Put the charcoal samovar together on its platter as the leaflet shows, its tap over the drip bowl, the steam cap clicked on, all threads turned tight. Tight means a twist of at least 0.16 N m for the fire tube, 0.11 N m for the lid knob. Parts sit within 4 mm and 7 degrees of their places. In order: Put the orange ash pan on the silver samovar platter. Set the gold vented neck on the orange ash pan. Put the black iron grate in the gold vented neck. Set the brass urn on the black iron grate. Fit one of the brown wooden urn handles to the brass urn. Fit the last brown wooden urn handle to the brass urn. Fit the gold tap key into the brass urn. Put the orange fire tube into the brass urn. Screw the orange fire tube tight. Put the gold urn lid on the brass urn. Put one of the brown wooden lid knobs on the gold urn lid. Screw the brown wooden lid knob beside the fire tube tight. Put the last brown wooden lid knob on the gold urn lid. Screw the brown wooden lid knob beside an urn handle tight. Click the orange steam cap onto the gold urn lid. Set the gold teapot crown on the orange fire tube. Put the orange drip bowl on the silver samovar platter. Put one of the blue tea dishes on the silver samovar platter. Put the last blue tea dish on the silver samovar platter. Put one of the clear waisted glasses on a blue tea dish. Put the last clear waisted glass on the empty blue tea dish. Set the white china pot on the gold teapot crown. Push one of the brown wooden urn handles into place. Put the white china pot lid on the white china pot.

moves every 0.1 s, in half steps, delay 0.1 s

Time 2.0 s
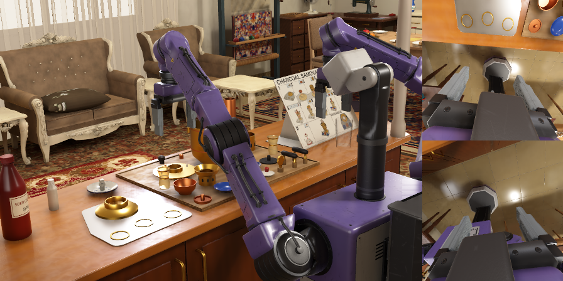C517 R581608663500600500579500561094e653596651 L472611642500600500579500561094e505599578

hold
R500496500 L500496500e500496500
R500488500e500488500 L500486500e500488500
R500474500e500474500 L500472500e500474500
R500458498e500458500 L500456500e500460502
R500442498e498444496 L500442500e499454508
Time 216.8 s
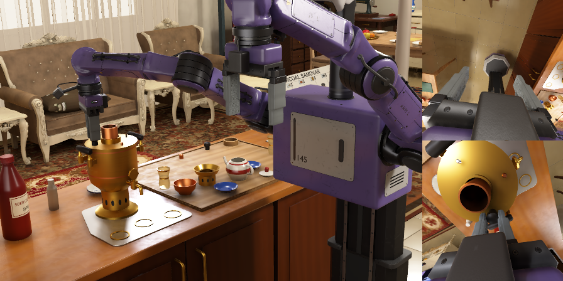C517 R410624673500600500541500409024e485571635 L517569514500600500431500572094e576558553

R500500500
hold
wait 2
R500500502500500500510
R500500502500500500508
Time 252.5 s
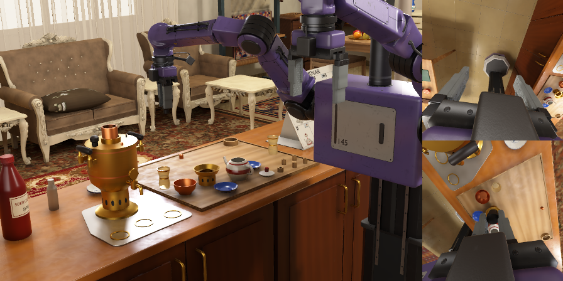C517 R456614720500600500453500588024e528554675 L547569543500600500431500572094e609557585

B563500496
B558500496
B548500497
B535500498
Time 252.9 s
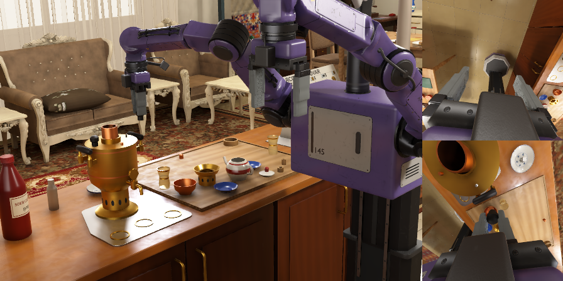C517 R438614704500600500453500588024e510554659 L527570527500600500432500573094e590557568

B520500498
hold
hold
hold
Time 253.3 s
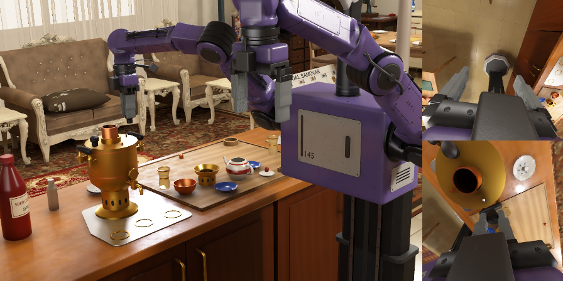C517 R433615699501600500454500589024e502554653 L521570522500600500432500573094e583557561

hold
hold
R494502494
hold
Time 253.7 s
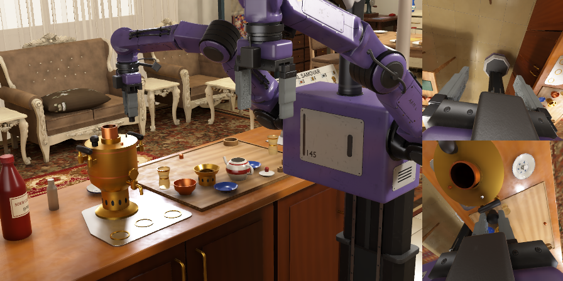C517 R434614700500600500454500589024e503554653 L522569523500600500432500573094e583557561

hold
hold
hold
hold
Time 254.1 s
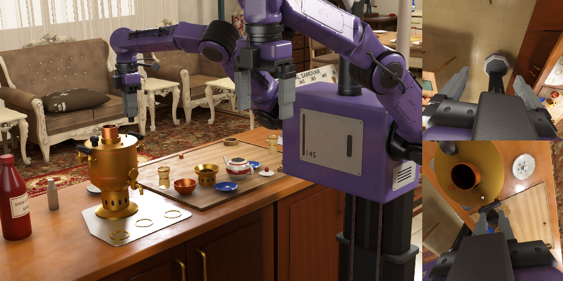C517 R434614700500600500454500589024e503554653 L522569523500600500432500573094e583557561

hold
hold
R497492490500496500500
R492486479500492500500
